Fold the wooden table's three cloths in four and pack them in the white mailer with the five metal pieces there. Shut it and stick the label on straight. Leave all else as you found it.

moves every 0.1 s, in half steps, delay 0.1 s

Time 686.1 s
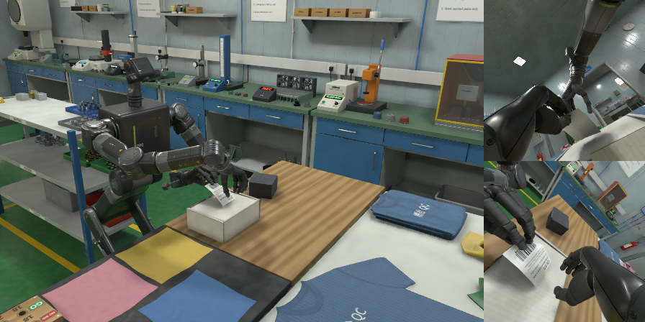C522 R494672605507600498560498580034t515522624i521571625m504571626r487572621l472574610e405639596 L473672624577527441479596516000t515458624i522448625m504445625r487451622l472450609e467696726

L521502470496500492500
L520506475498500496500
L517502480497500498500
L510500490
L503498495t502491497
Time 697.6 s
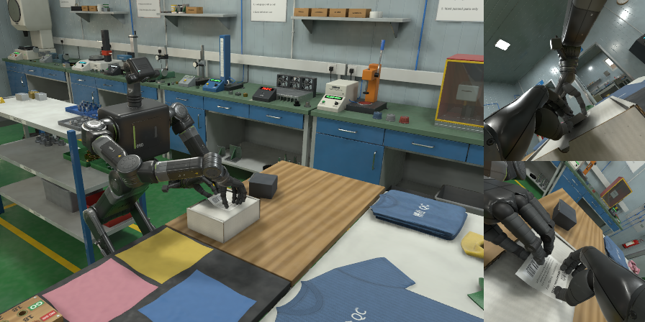C522 R493685607506600496561499579033t515522624i521571625m504571626r487572621l472574610e402647595 L475682618572548451460588527017t515470625i521438626m504438625r487437622l472435609e463697719

hold
Ri500501501
Lt501500499
hold
L499498502502500501500
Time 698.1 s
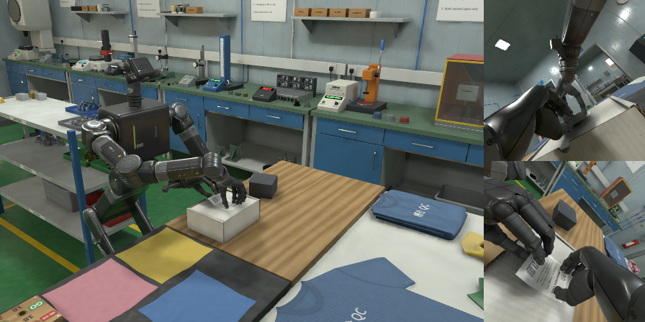C522 R493685607506600496561499579034t515522624i521570625m504571626r487572621l472574610e402647595 L475682618572548451460588527016t515469624i521438626m504438625r487437622l472435609e463697719

Ri500503500 L500496500504500505500
L501496498508500510500
Rt500501500 L501496498510500514500
L503496500512500518500
L504496498513500519500
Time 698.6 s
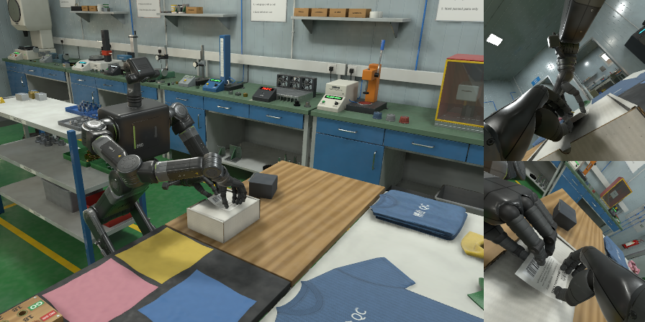C522 R493685607506600496561499579034t515522624i521571625m504571626r487572621l472574610e402647595 L476682618569556454454583532016t515469624i521438626m504438625r487437622l472435609e463697718

L504496498513500519500t500499501
L502496497513500519500
L504496498512500521500
L504496498512500521500e504490481
L504498498512500518500t501500500
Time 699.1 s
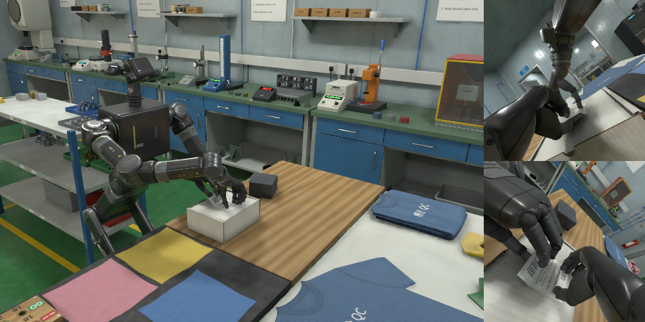C522 R493685607506600496561499579034t515522624i521571625m504571626r487572621l472574610e402647595 L476682617558571461441570540015t515468625i521438626m504438625r487437622l472435609e462696714

L504498498513500519500
L504498498513500519500
Rt501501501 L504498498512500521500
L504498498512500518500
L504498498513500519500t501500499
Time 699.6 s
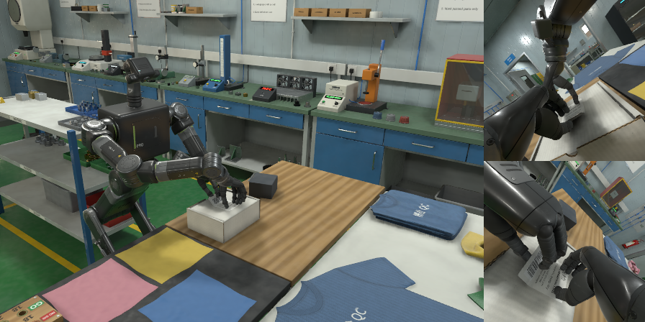C522 R493685607506600496561499579034t515522625i521572625m504571626r487572621l472574610e402647595 L477682617546583469431555547015t515468625i521438626m504438625r487437622l472435609e462694709

Rt501500500i500499500 L504498498512500518500
L503498500510500517500
L502500501506500512500t500501500
L500498500504500505500
Ri500499500
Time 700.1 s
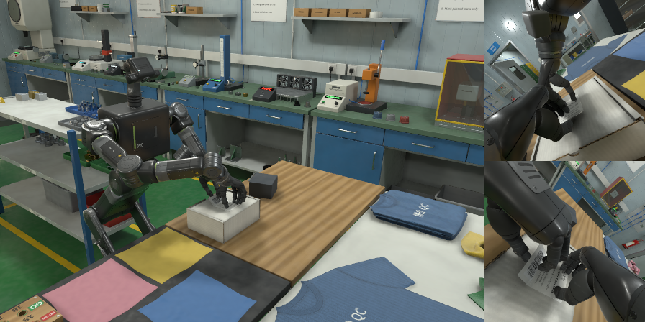C522 R493685607506600496561499579034t515522625i521572625m504571626r487572621l472574610e402647595 L477683617535591476425542551016t515469624i521438626m504438625r487437622l472435609e461692705

hold
Ri500499500
hold
Rt500501500 L498498503
L497498505
L493498507
Ri500498500 L491498509
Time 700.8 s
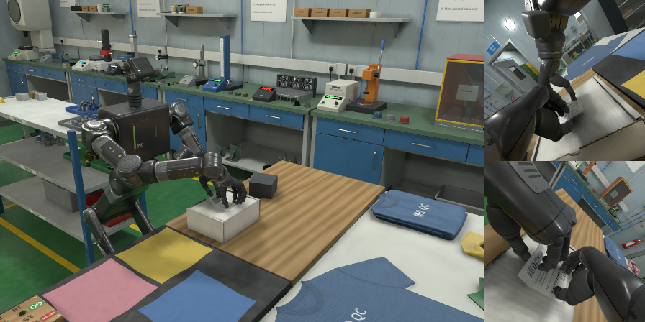C522 R493685607506600496561499579034t515522625i521572625m504571626r487572621l472574610e402647595 L477682617535591477425542551016t515469624i521438626m504438625r487437622l472435609e461692704

L490498508
L490498508
L490498508
L490496510
L490496510
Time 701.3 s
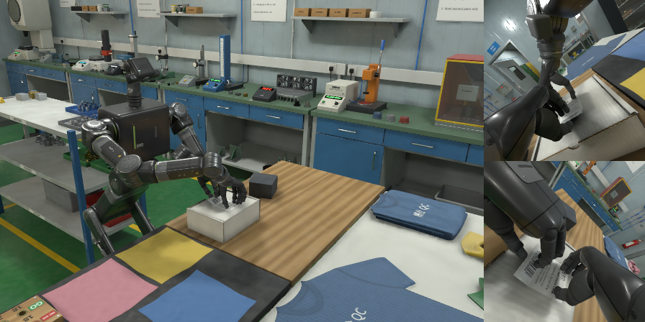C522 R493685607506600496561499579034t515522625i521571626m504571626r487572621l472574610e402647595 L475682618535591476425542551016t515469624i521438626m504438625r487437622l472435609e460693705

L489496509
L491498506
Ri500499499 L494498505e504498501
Rt500502499 L497498505
L498498503
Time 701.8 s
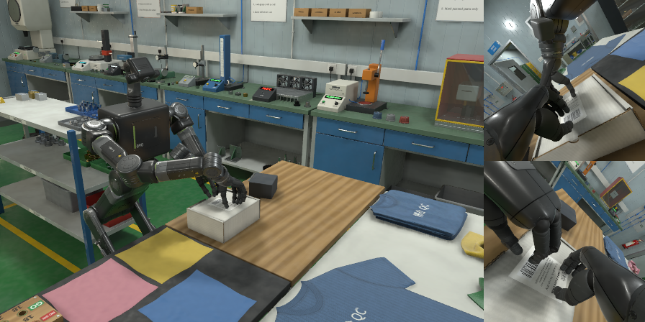C522 R493685607506600496561499579034t515522625i521571625m504571626r487572621l472574610e402647595 L473682620535591477425542551016t515469624i521438626m504438625r487437622l472435609e460693705

Ri500501501
Ri500501501
hold
Rt500502501i500502501 L497498505498500499500
L491496513497500498500
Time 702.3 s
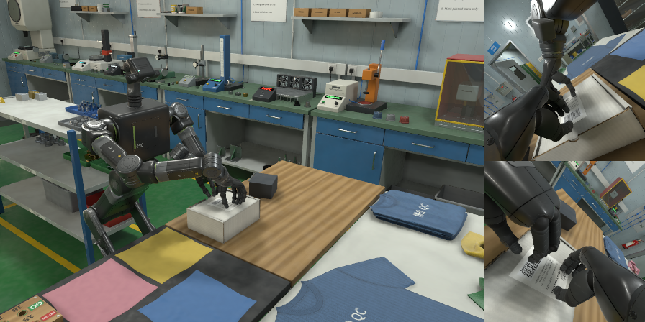C522 R493685607506600496561499579033t515522624i521570625m504571626r487572621l472574610e402647595 L473682620535591477425542551016t515469624i521438626m504438625r487437622l472435609e460693705

Ri500503501 L483496525495502494500
Ri500503500 L478498536492504490500
L477498540491506489500
Rt501500500 L479500541489506488500
Ri500502500 L484502537489504488500
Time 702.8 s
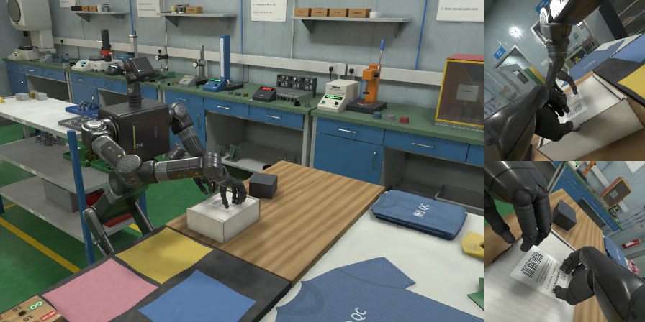C522 R493685607506600496561499579033t515523625i521571626m504571626r487572621l472574610e402647595 L469681626540587471429549551016t515469624i521438626m504438625r487437622l472435609e460696711

L488506535490502486500
L490512532490500486500e508510547
Ri501501500 L493518531490500486500
L497524529490500486500
Rt501500500 L503528527491500489500
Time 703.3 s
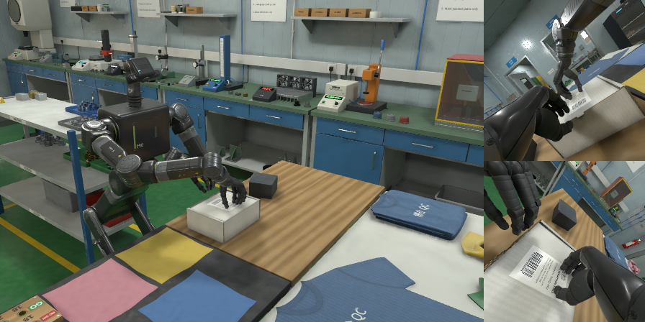C522 R493685607506600496561499579034t515523624i521572625m504571626r487572621l472574610e402647595 L466683634548579463436561547016t515469624i521438626m504438625r487437622l472435609e462699723

L507532522491500489500
L510536517492500490500
L514538512496500492500
Ri499500501 L514534508496500495500
L509524504498500496500
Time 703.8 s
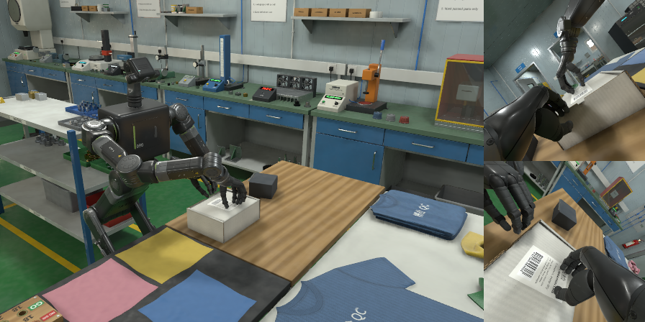C522 R493685607506600496561499579034t515522624i522572625m504571626r487572621l472574610e402647595 L468691638555572458442569543016t515469624i521438626m504438625r487437622l472435609e462701735

hold
L502504501
Ri500501500 L503502500500500500500
hold
R498512499
